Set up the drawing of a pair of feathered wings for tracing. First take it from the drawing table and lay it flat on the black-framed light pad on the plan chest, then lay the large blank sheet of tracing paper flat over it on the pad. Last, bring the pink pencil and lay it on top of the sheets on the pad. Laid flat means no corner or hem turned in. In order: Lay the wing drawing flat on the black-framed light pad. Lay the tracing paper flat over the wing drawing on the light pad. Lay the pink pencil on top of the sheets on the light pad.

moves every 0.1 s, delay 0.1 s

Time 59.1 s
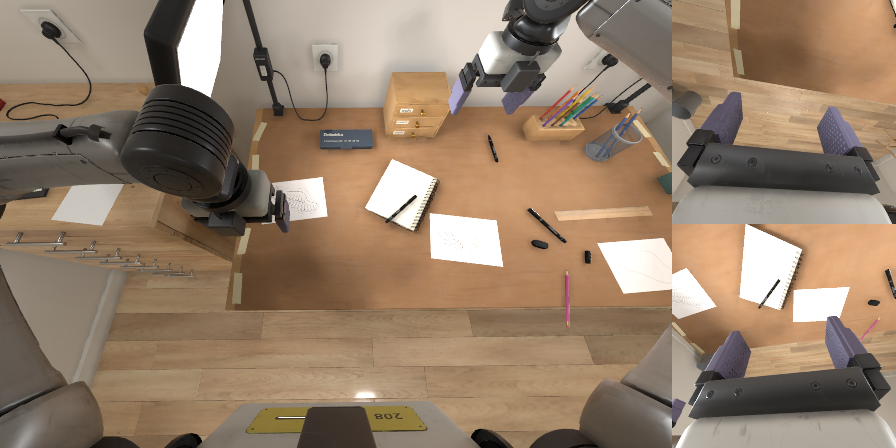C569 R567581335500600500600500500094e615546270 L463587279500600500600500500094e382552274

hold
B500497500
B500491500
B500481500
B500471500
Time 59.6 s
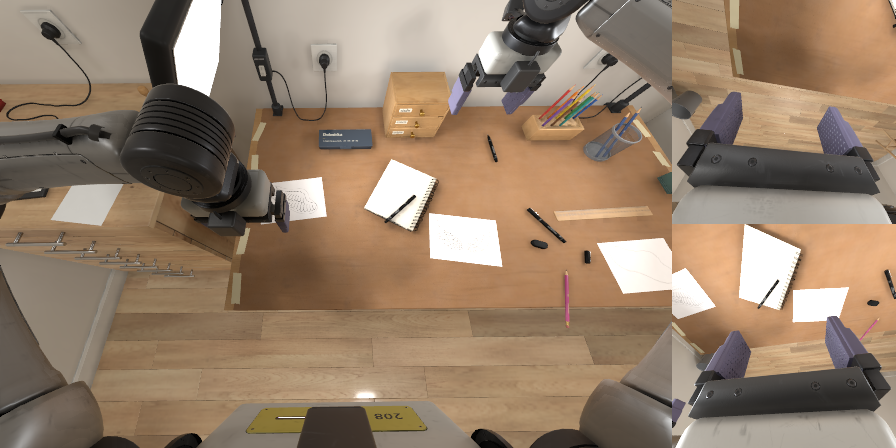C569 R567581335500600500600500500094e615546270 L463587279500600500600500500094e383552274

B500462500
B500454500
B500447500
B500441500
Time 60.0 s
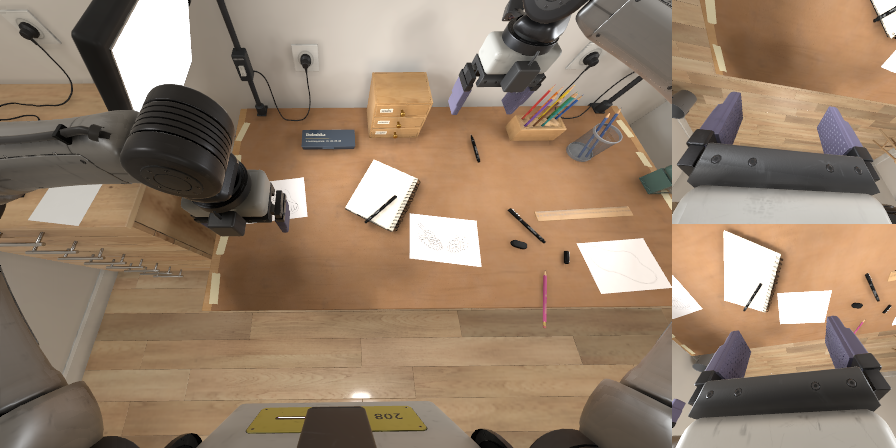C569 R567581335500600500600500500094e615546270 L463587279500600500600500500094e383553274

B500436500
B500432500
B499430501
B499429501
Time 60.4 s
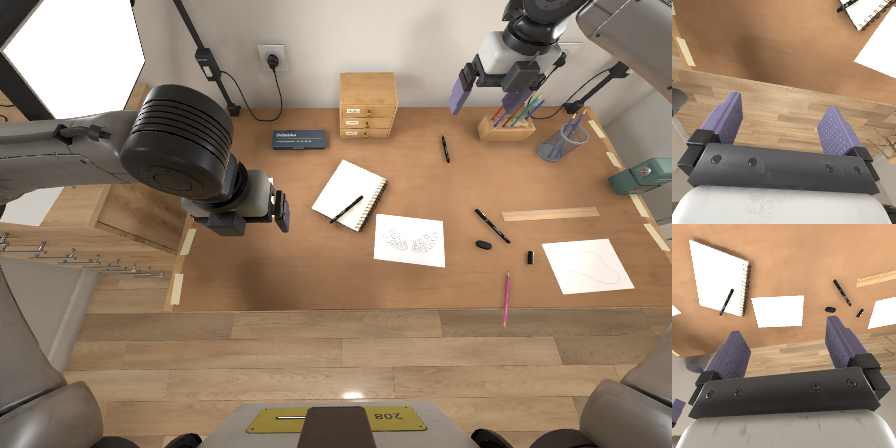C569 R567581335500600500600500500094e615546270 L463587279500600500600500500094e382553274

B500430500
B500431500
B500434500
B500438500
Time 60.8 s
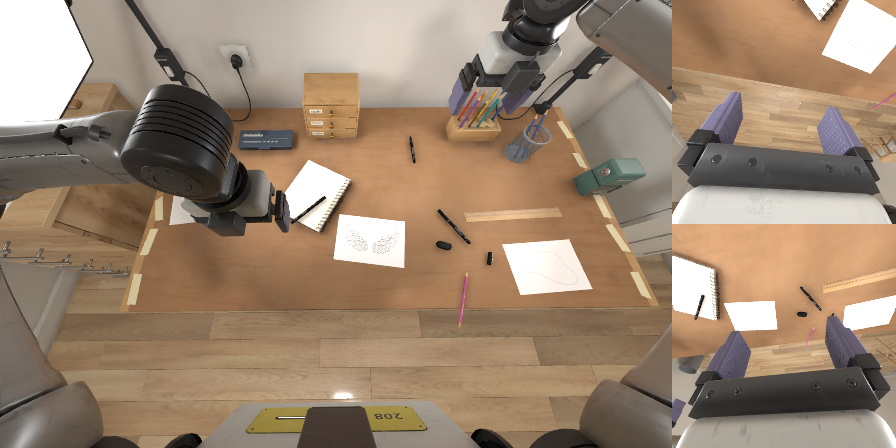C569 R567581335500600500600500500094e615546270 L463587279500600500600500500094e382553274

B500444500
B500451500
B500458500
B500467500
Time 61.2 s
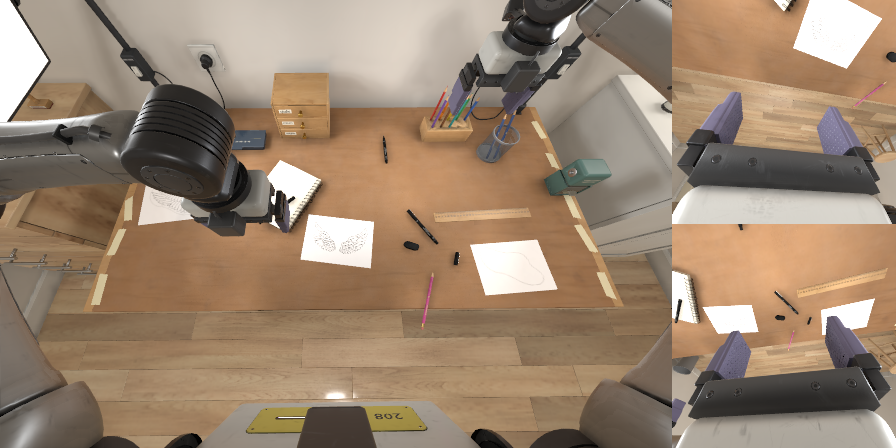C569 R567581335500600500600500500094e615546270 L463587279500600500600500500094e382553274

B500476500
B500485500
hold
hold
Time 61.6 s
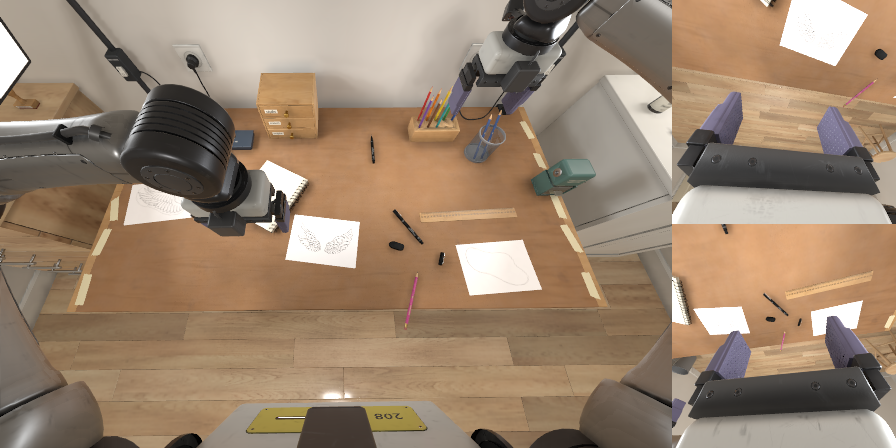C569 R567581335500600500600500500094e615546270 L463587279500600500600500500094e382552274

hold
hold
hold
hold
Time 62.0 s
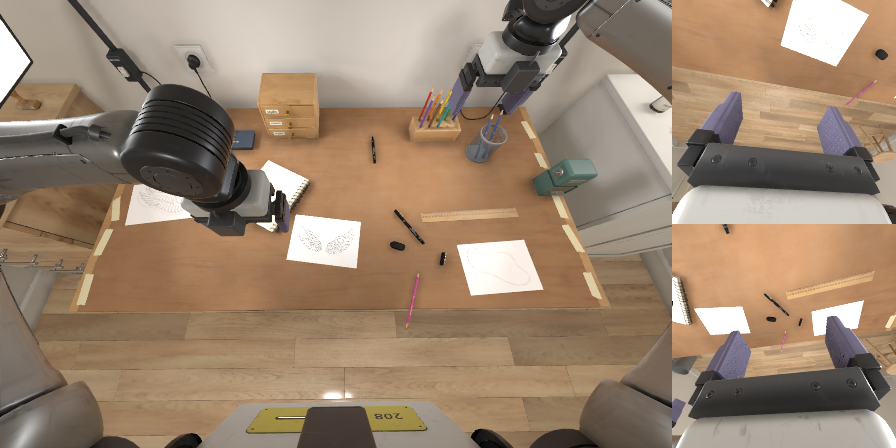C569 R567581335500600500600500500094e615546270 L463587279500600500600500500094e382552274

hold
hold
R500498500 L500498500
R500492500e500492500 L500492500e500492500
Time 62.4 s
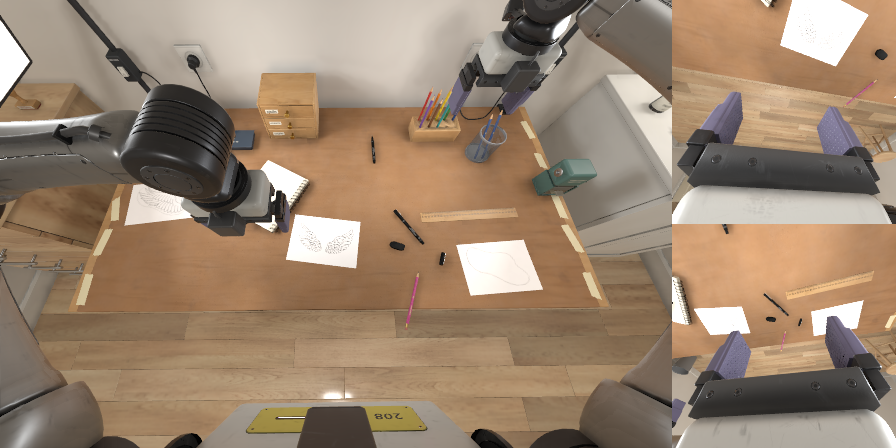C569 R567580335500600500600500500094e615546270 L463587279500600500600500500094e382552274

R500485500e500484500 L500485500e500484500
R500478501e500479500 L500478501e500478500
R500474500e499477500 L500474500e500476500
R500473500e499477500 L500473500e500476500
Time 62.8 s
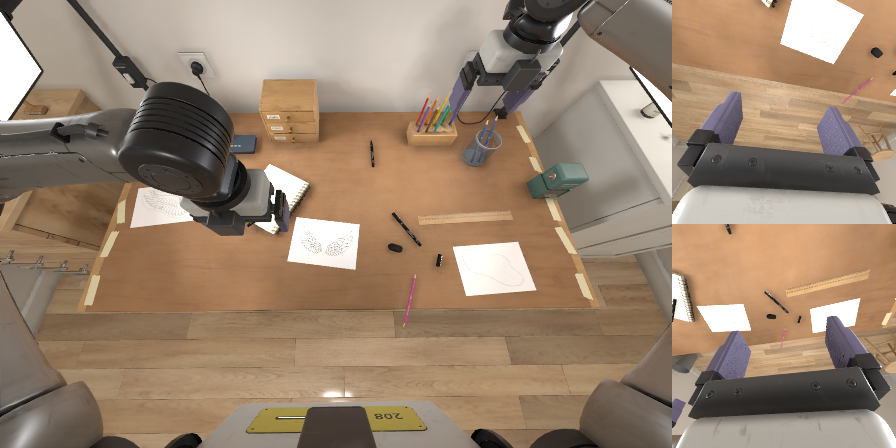C569 R567579335500600500600500500094e615546270 L463586279500600500600500500094e382552274

R500477500e500478500 L500477500e500478500
R500479500e500478500 L500478500e500478500
R500480500e500478500 L500479500e500479500
R500479500e500479500 L500479500e500479500
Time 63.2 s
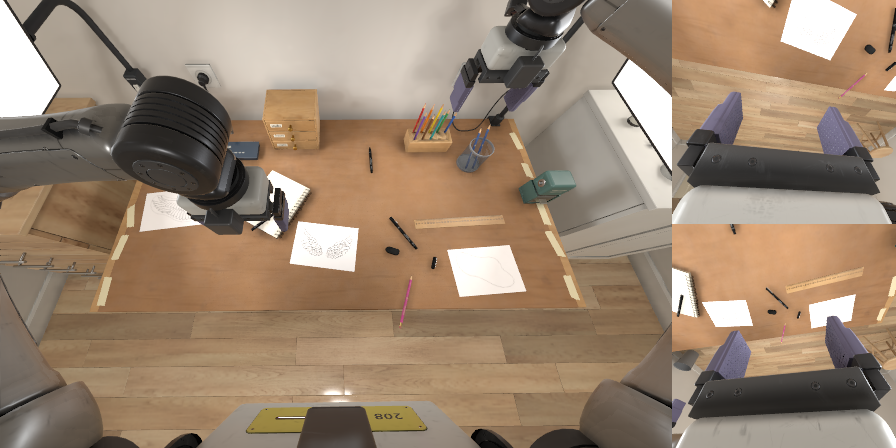C569 R567579335500600500600500500094e615546270 L463585279500600500600500500094e383551274

R500479500e500479500 L500480500e500479500
R500478500e500479500 L500479500e500478500
R500480500e500479500 L500480500e500479500
R500484500e501481500 L500484500e500482500
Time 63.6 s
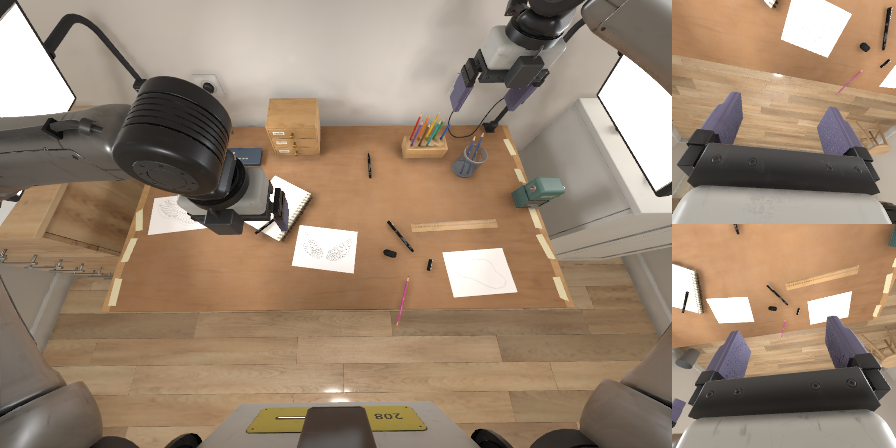C569 R567579335500600500600500500094e615546270 L463585279500600500600500500094e383551274

R500491500e501487500 L500491500e500489501
hold
hold
hold
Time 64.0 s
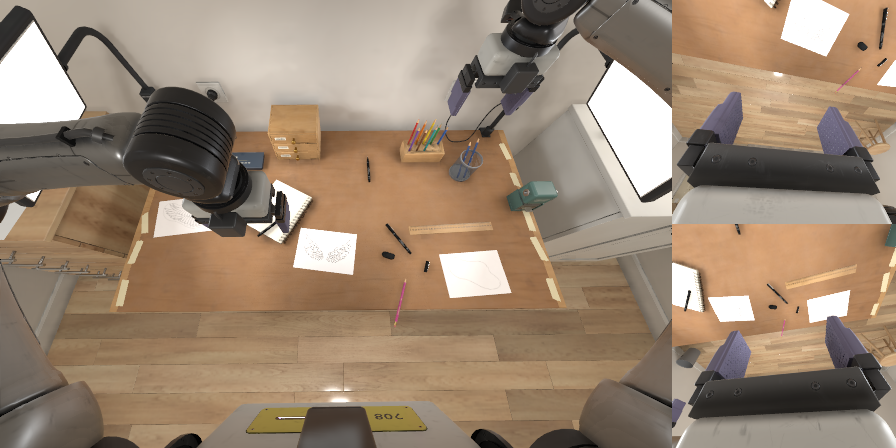C569 R567581335500600500600500500094e615547270 L463588279500600500600500500094e382553274

R500499500
L500500500500500500497
R500503497 L501503501501502501500
R499508492500501500495 L502509502502505502492
R498515485500502500500 L503516503503508503500
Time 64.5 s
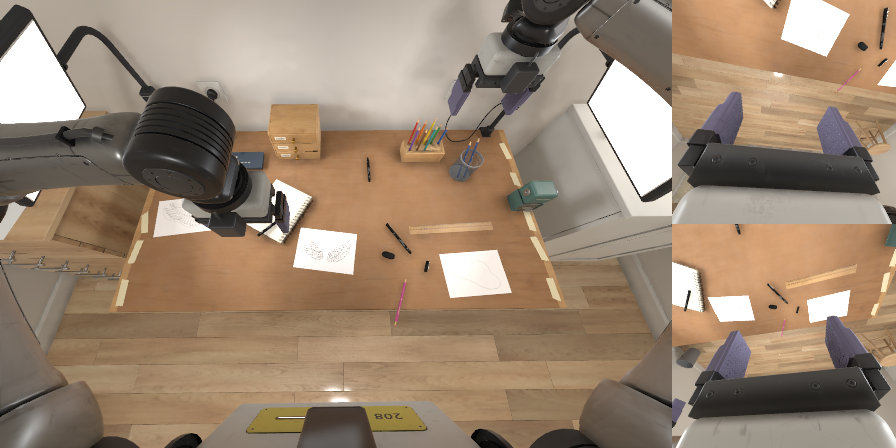C569 R567582334500600500600500500094e616547269 L463588279499600501600501498087e383554275

R496521480500502500491 L504523504505511504494
R496526475500503500500 L505527505506514505500
R495530472500504500495 L506530506506516506494
R495532470500504500500 L506530506507516506500
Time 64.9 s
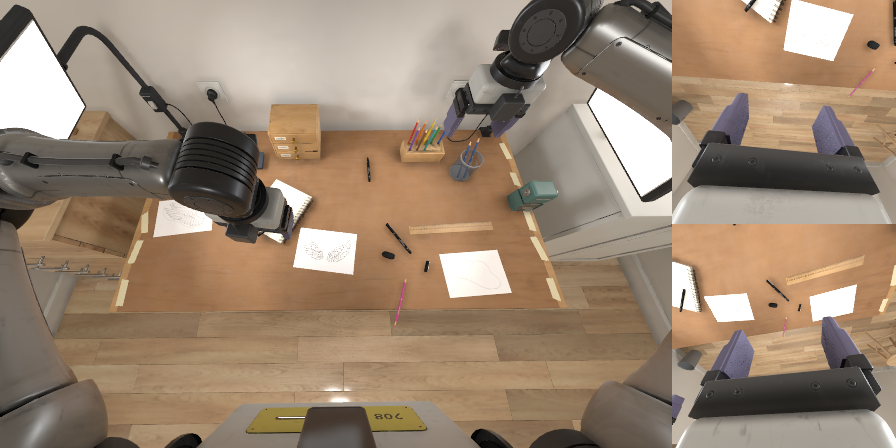C569 R565591325500600500600500496081e622552265 L465598281494599509598508481076e387559278

R495533469499503500495 L506531506507516506494
R495533469499503500500e513511488 L506531507507517506500
R495533469500504500496e511510489 L506531507507517506494
R495532469500504500500e511510489 L506531507507516506500
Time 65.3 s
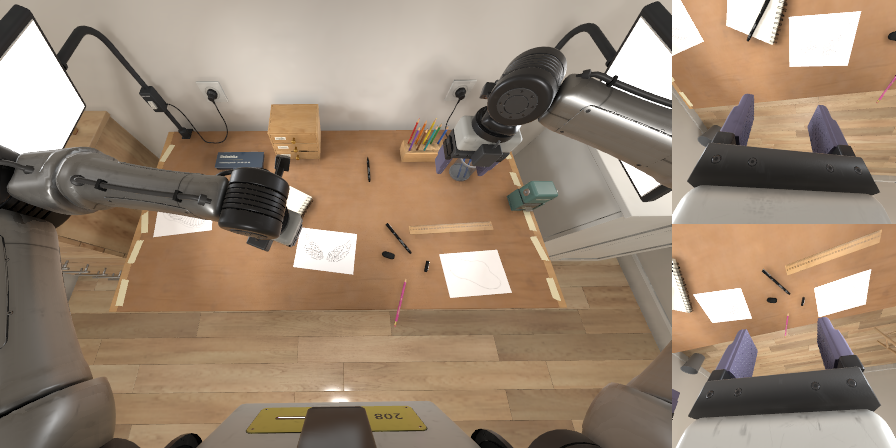C569 R563605312501600500600499491072e627557261 L468612284488597521589519460064e392565282

R495532469500504501496 L506530506507516506493
R495533469500504501500e506508493 L506530507506516506500e511511506
R495533469500503500496e507514493 L507530507506516506494e511512506
R495532470500503500500 L507530507507516505500e511511505
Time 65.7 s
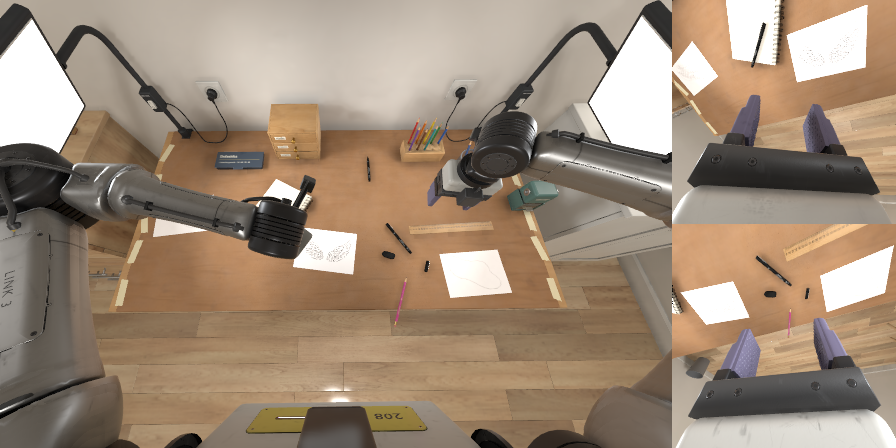C569 R560620299500600500599500485064e630563257 L470625287486593533575531442051e397571284

R495533469499503500495 L507531506507516505494e511515504
R495532469500504500500 L506530506507516506500e511514504
R495533469500504500496 L507531506507517506494e511514504
R495532469500504500500 L507530506507517506500e512511504
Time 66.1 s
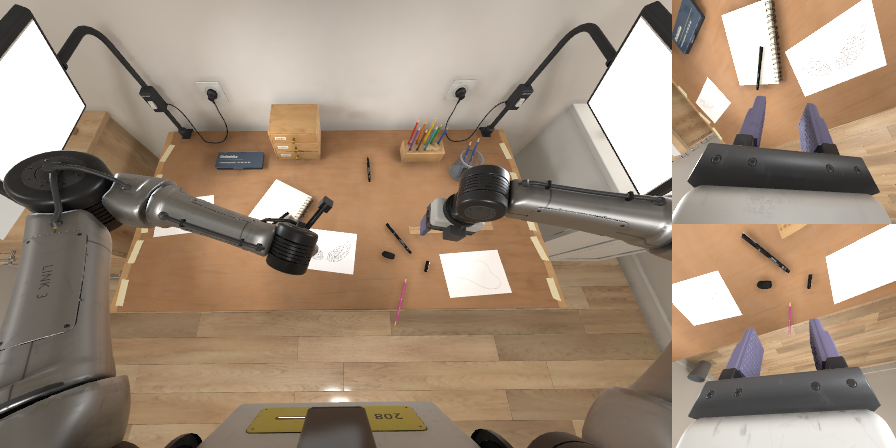C569 R558633286500600501598500480055e632569255 L473638290488588545557543430039e402576286

R494532469500503501495 L507530506507516506494
R495532469500503501500 L507530506506516506500
R495533469499504500496 L508530506506516506494
R495533470500504500500 L507530506507516506500
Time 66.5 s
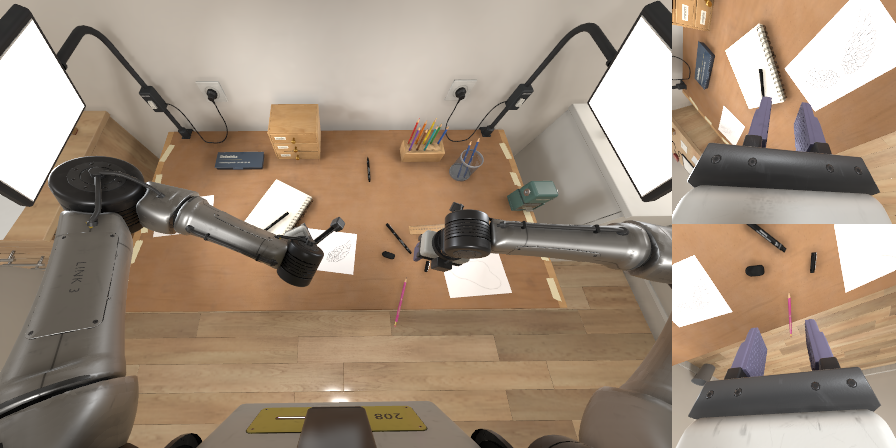C569 R556647273500600500597500475046e632578254 L476651292493583556535555424027e408582287

R495533469500504500496 L507530506507516506494e514513502
R495532469500503500500 L508530506507516505500e513512502
R495532469500503500497 L508530506506516505494e507520497
R495534472500503500500 L507531506506517506500e499530491
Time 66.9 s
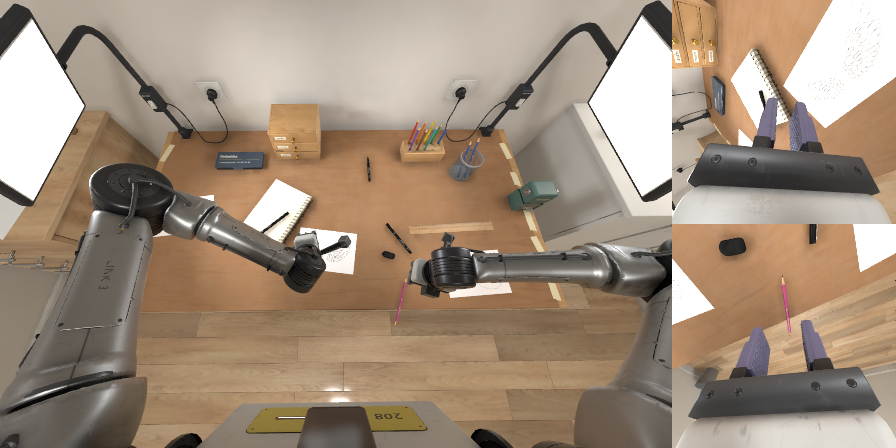C569 R554661260500600500595500470039e630588253 L480664295501576565511565425015e413589287

R495536475500503500500 L506531504506516506500e494535487
R497537483 L505535503505512504500e494539484
R499534492500501500500 L503539502503506502500e499536485
R501528498 L502537502e502530487
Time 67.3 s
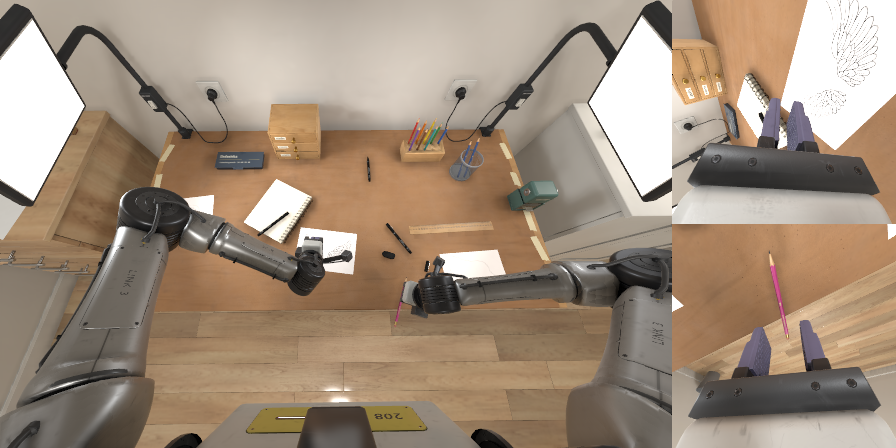C569 R552676251500600500594500467039e627598253 L482678297509571570492570429013e411604282

R500521500 L501529501e499526486
R500512500 L500518500500500500500e496519488
R500505500
hold
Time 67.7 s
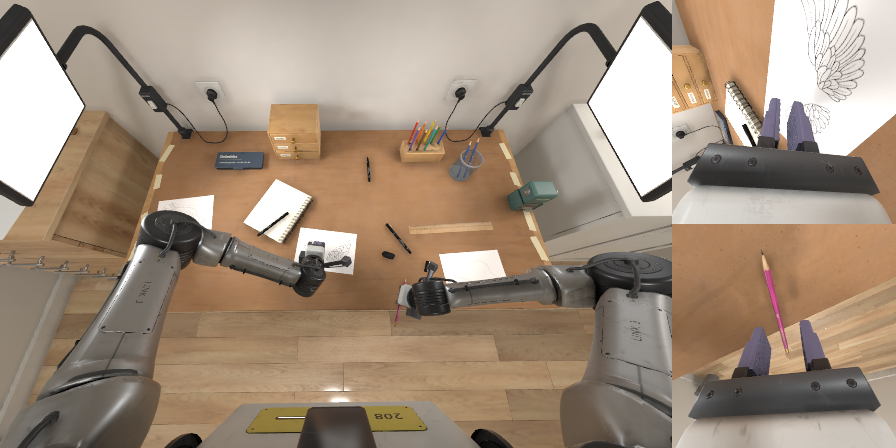C569 R552684251500600500594500466039e625601252 L483689297509571570491571430013e411612277

hold
hold
L500502499
L500504500
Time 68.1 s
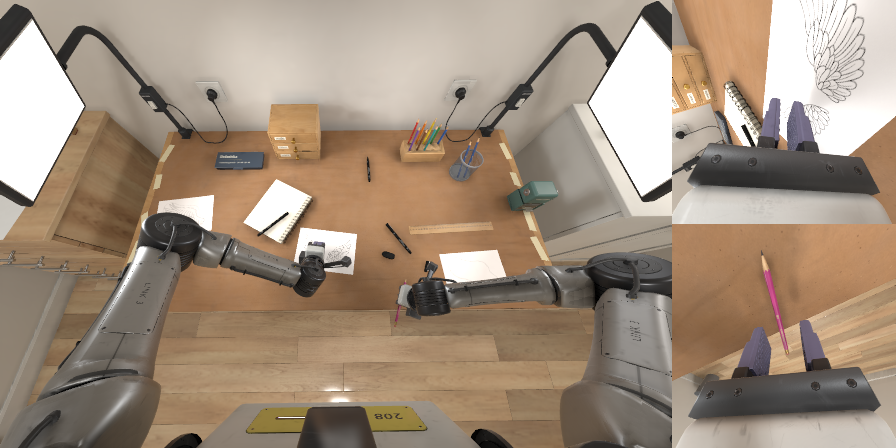C569 R552684251500600500594500466039e625601252 L483689297509571570491571430013e411612277

L500505500
L500505500
L500505500
L500505500
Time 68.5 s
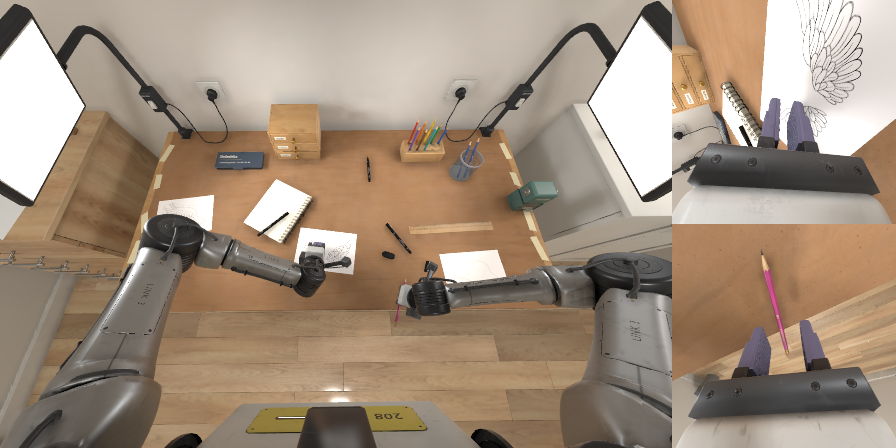C569 R552684251500600500594500466039e625601252 L483691297509571570491571430013e411613277

L500505500
L500505500
L500505500
L500500500
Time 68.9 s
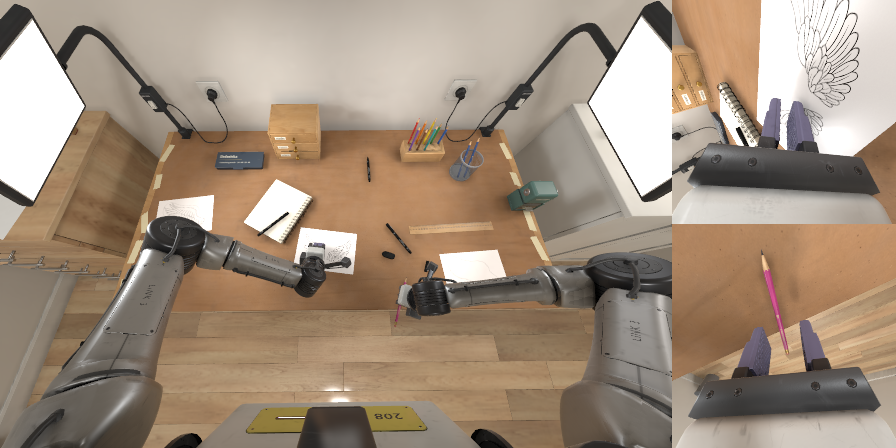C569 R552684251500600500594500466039e625601252 L483692297509571570491571430012e412614276

hold
hold
hold
hold
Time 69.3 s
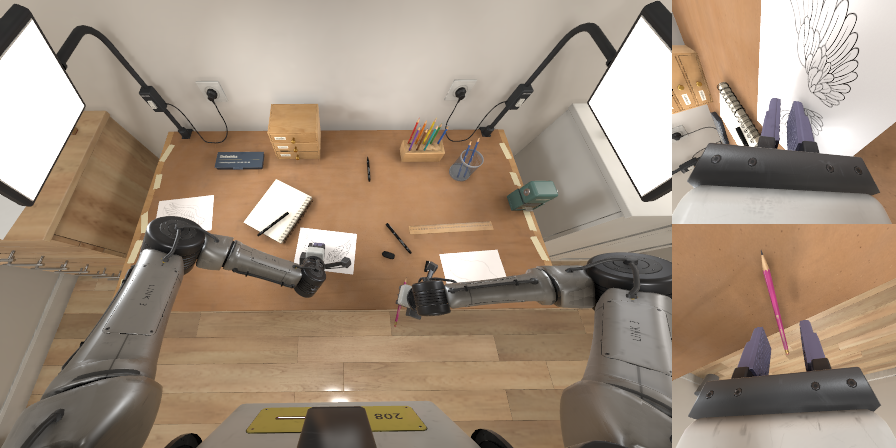C569 R552684251500600500594500466039e625601252 L483692297509571570491571430013e412614276

hold
L500501492
L500501483
L500501473
L500501466e500510493
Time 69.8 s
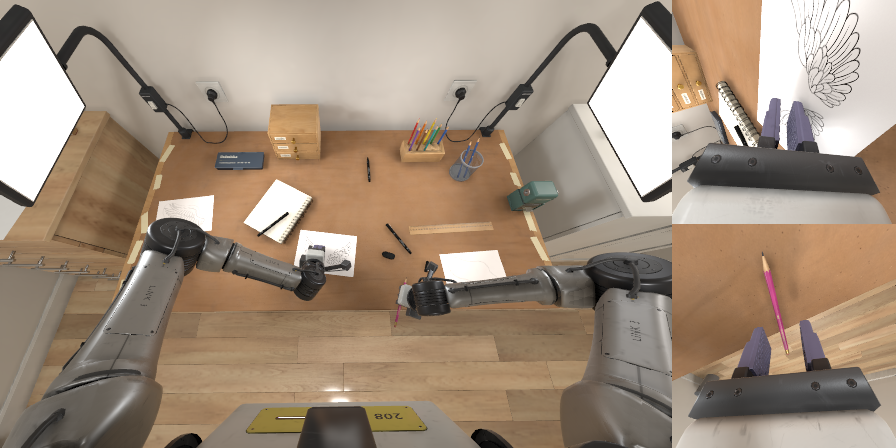C569 R552684251500600500594500466039e625601252 L483692293509571570491571430013e411616275

L500501460e501513492
L501501456e497521484
L501501454e494526477
L500501454
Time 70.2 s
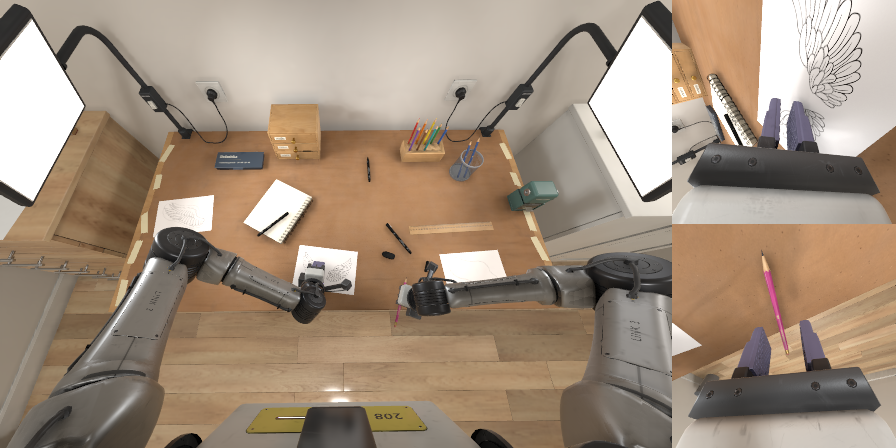C569 R552684251500600500594500466039e625601252 L483692276509571570491571430013e410624268

L500501459
L500501465e499519481
L500501473e496518479
L500501480e496514484
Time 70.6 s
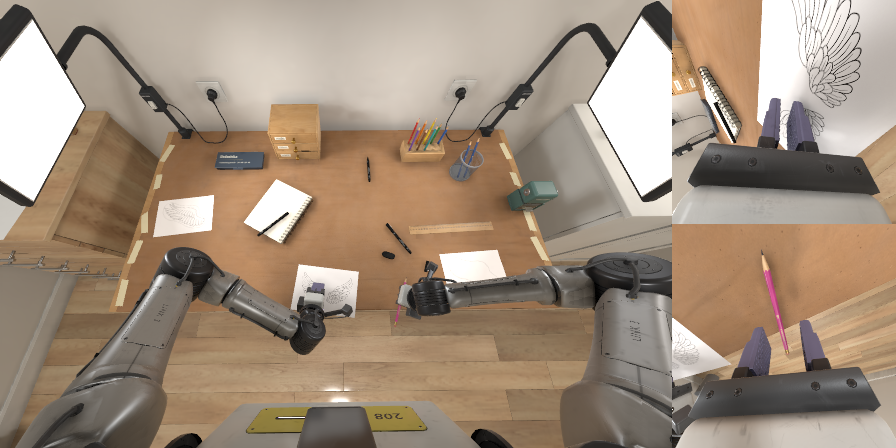C569 R552684251500600500594500466039e625601252 L482692260509571570491571430012e409632260

L500501489
L500501496
hold
hold
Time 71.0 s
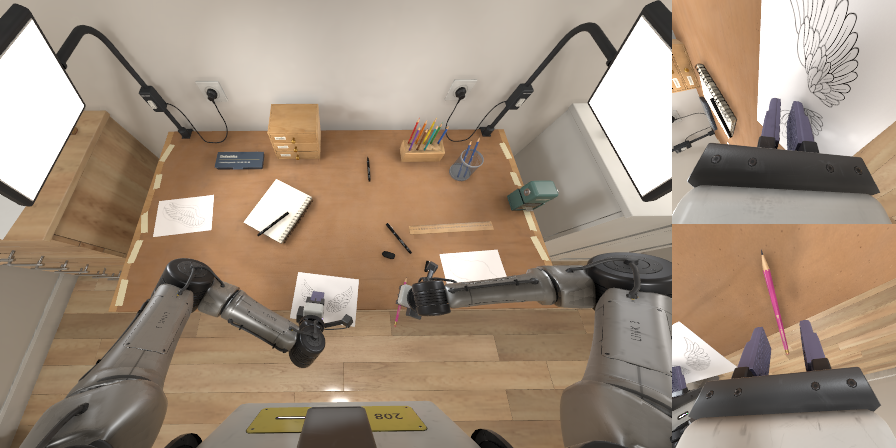C569 R552684251500600500594500466039e625601252 L482692256509570570491571430013e409634258

L501495493501500500505e497505492
L502489486503500499514e495512482
L504485475507500499500e496520471
L506485467510500499519e500526461
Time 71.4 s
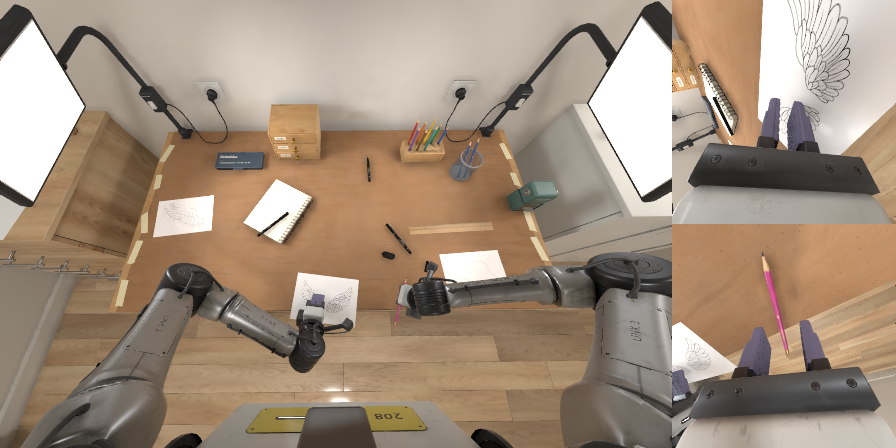C569 R552684251500600500594500466039e625601252 L483689252510568572492573432023e408639251

L509489458513500498500e503531449
L511496456514500498505e505531442
L509510464511500499500e503524445
L506521478507500499500e500516455
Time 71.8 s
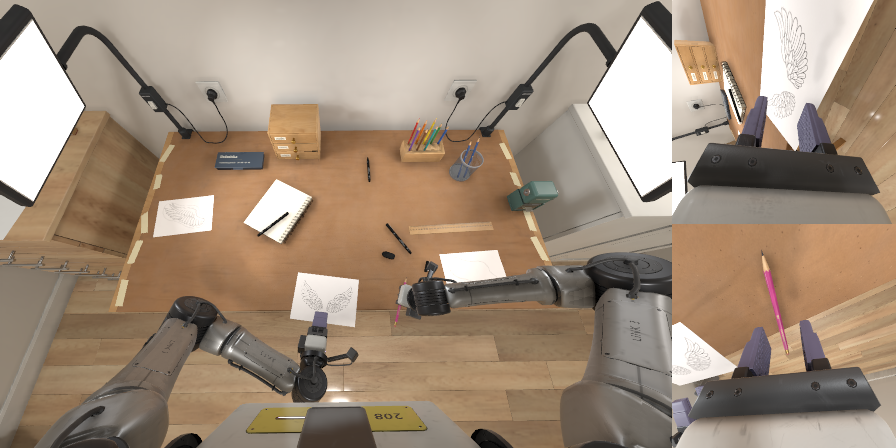C569 R552684251500600500594500466039e625601253 L487686235511554583493584446040e409651229

L502524491e498509468
L500520498e499504483
L500512500500500500500
hold
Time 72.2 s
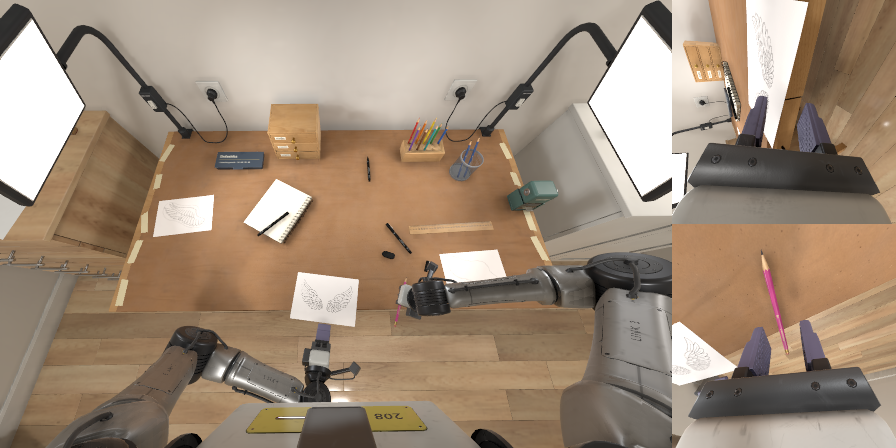C569 R552684251500600500594500466039e625601252 L487695231511551586494586450040e408653220

L500500501
hold
hold
L500500500
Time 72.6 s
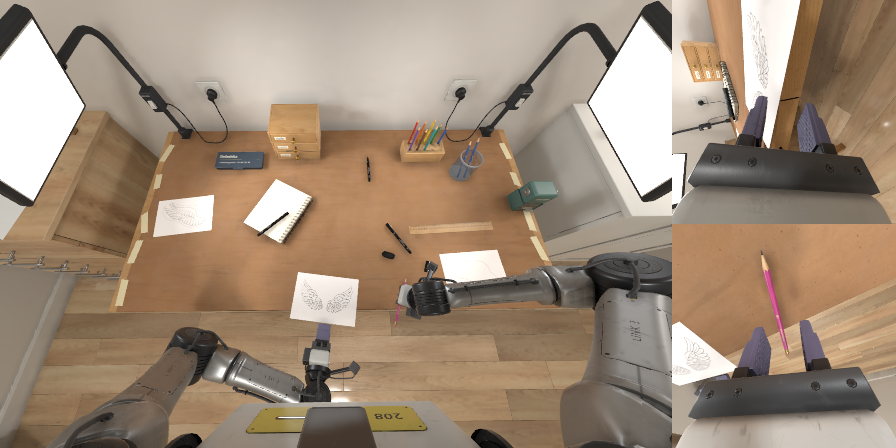C569 R552684251500600500594500466039e625601252 L488695231511551586494586450040e408653221

R499503500 L501500503
R497509501 L502499510501500500500
R496516501 L502499516
R495520502 L502499518
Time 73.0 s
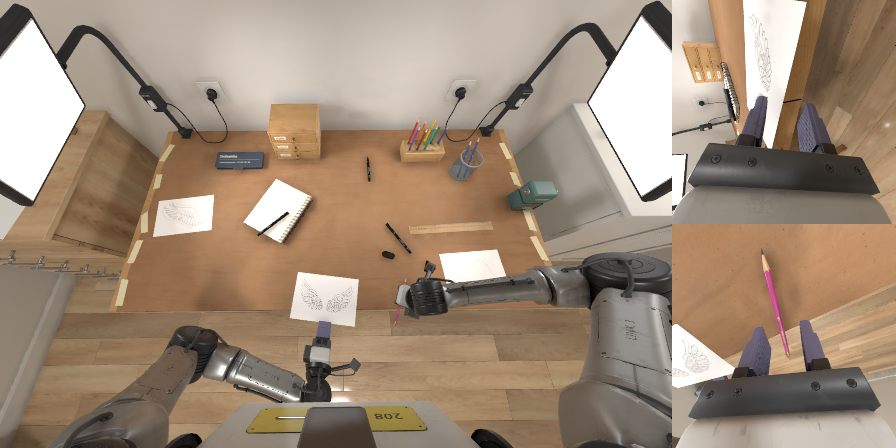C569 R551687251500600500594500466039e624604253 L488695235511550586494587451040e409653222

R496520501 L501498515
R498517500 L501493511
R500511500 L501492507
R500505500
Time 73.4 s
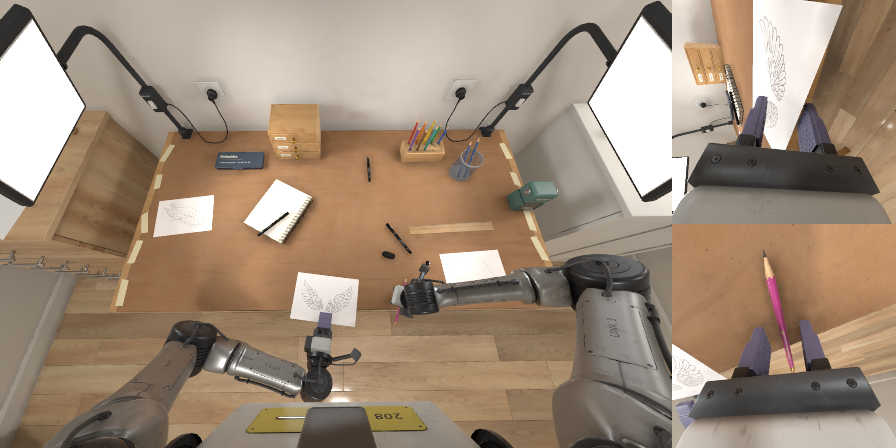C569 R550695251500600500594500466039e621608253 L489693240511550586494587451040e408652225

hold
hold
R500500500500500500462 L500500499500500500460
L500500500
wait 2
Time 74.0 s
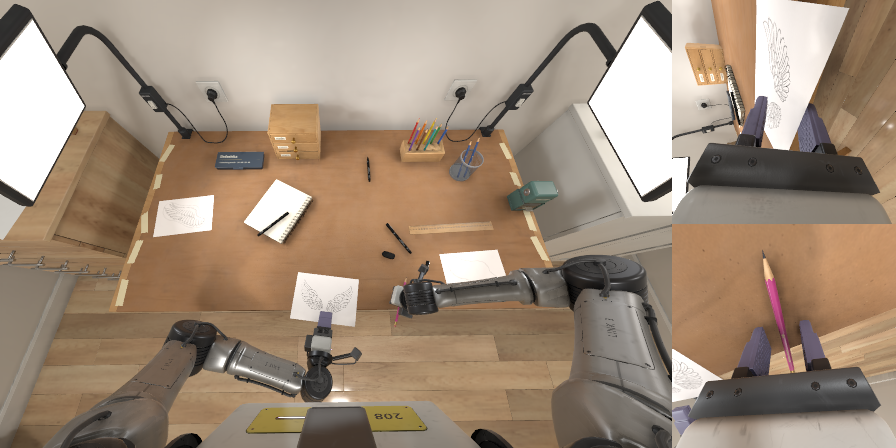C569 R550695251500600500594500466039e621608253 L489693240511550586494587451040e408652225

hold
hold
hold
hold
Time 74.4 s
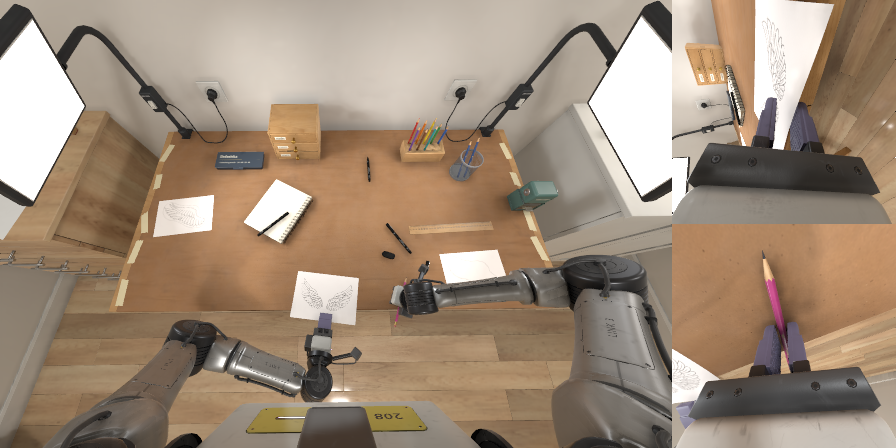C569 R550695251500600500594500466008e621608253 L489693240511550586494587451012e408652225

hold
hold
R500495500 L500496501499500500500
R500485500e503491503 L500490502496501501500
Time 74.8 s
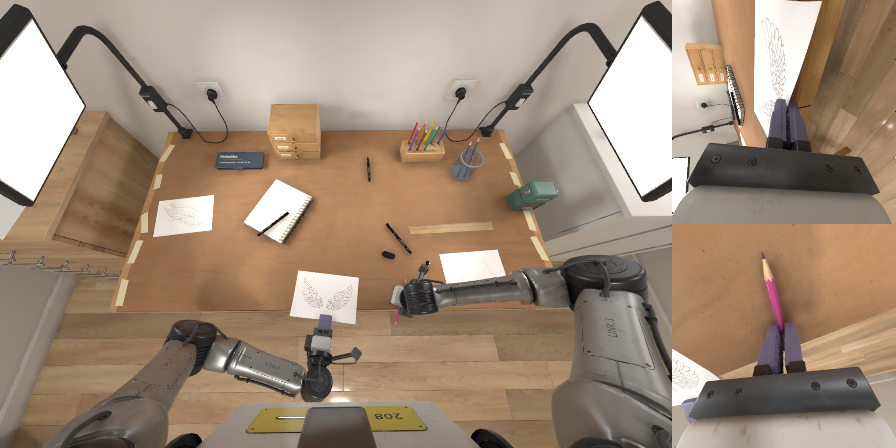C569 R550695251500600500594500466007e621608253 L489693240511550586494587450002e408652225

R500473501e507485503 L501482504492502502500e495494512
R501461502e510480502 L501474507488503502500
R502456503500498500500e512476501 L502468513486503502500
R504458507500495500500e512474501 L502465518485504502500
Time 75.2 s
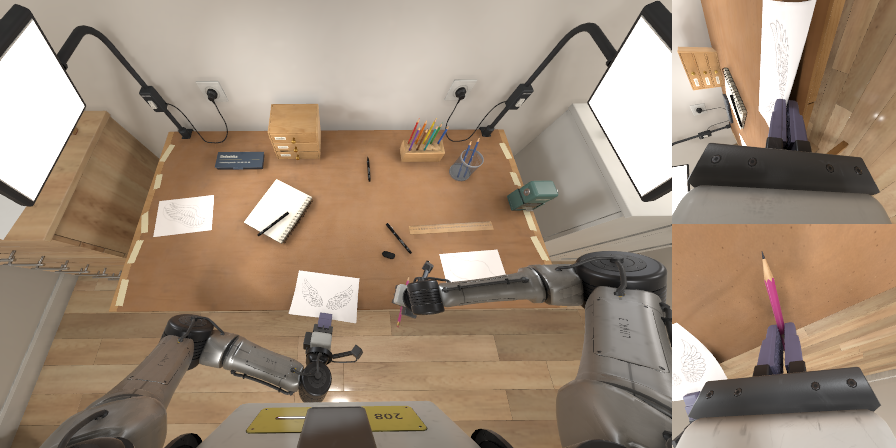C569 R550682252500600501594500467007e625600254 L489684242512561578490579439002e405649231

R506465510500491500500e510474501 L503464525486505503500
R506475511499486500500 L504465532487506503500
R507481511499483500500 L505465535487506503500
R507483512500481500500 L505466536487506503500
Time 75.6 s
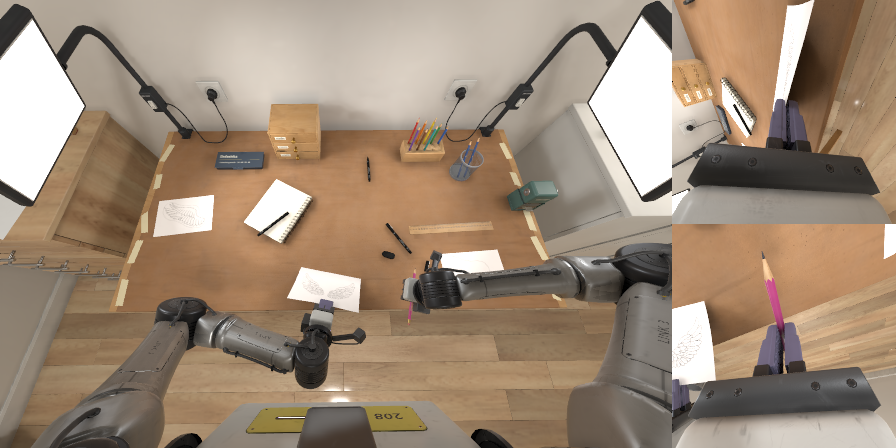C569 R553669255500600500598500482007e629590254 L491669253515576563482565426002e405643243

R508484513500481500500 L506465535490505502500
R508484515500482500500 L507463536495504501500
R509485515500482500500 L507462536500503500500
R509485514500482500500 L508462536504503499500e508479530
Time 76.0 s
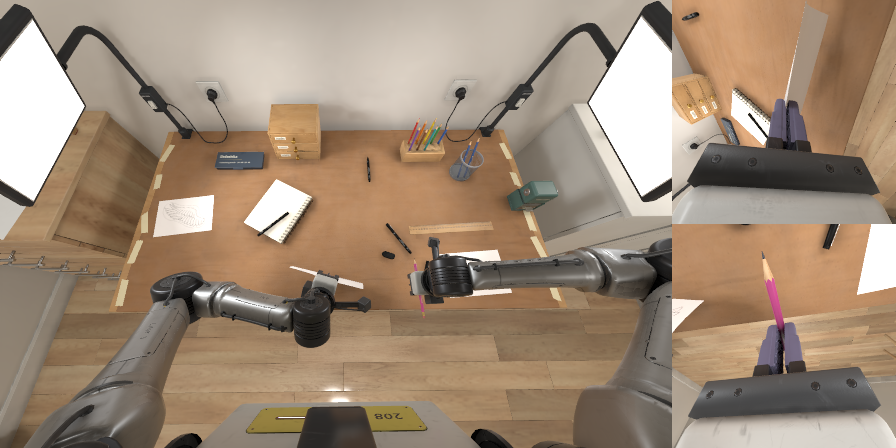C569 R556662261500600500600500509007e631582253 L493653269517583553475555421002e408635256

R509485514500482500500e505481498 L509463533505502498500e507479527
R509484515500481500500 L508465531505502498500
R508484515500481500500 L506472526505501499500
R508485514500482499500 L505479519504501499500
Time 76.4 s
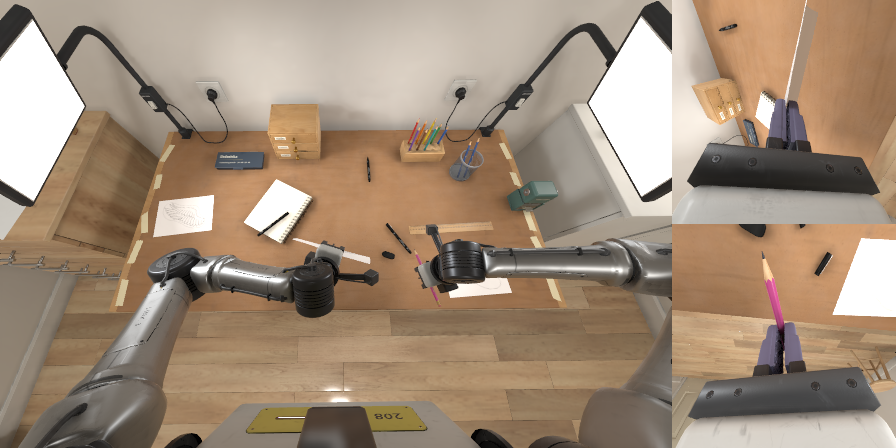C569 R560655267500600500593501536007e633575252 L497638282520579558474561425002e411627266

R508485513500482499500 L503487511
R508486513500483500500 L501495505
R507488511500486500500
R505491508500490500500
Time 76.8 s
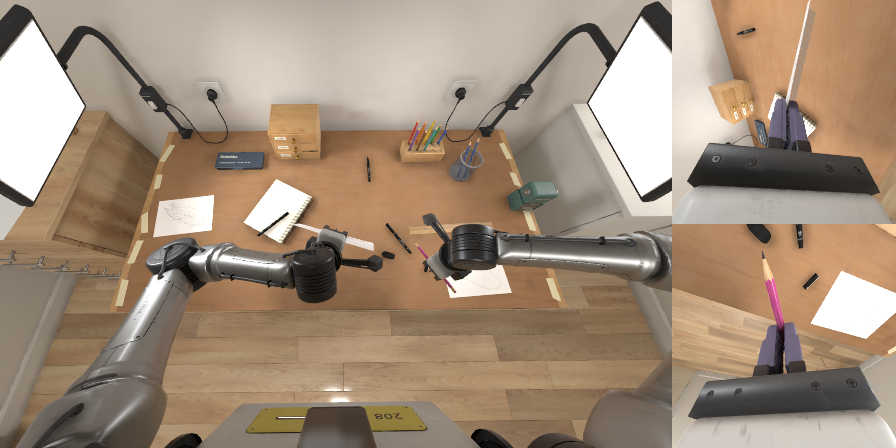C569 R563649273500600500581500558007e635570250 L498634287521578559474563427002e411625268

R503495505501494500500 L500500500
hold
R500500500500499500500
hold
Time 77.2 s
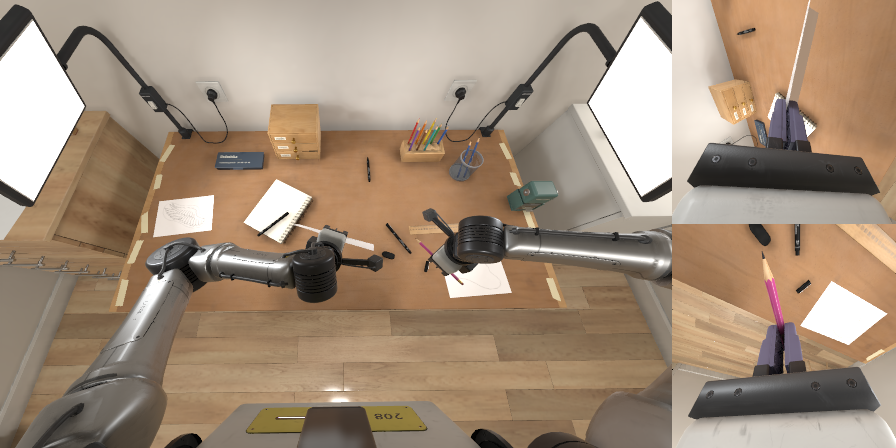C569 R564647275500600500577500564007e636569249 L498634287521578559474563427002e411625268

hold
B500501500
B500504500
B500509500
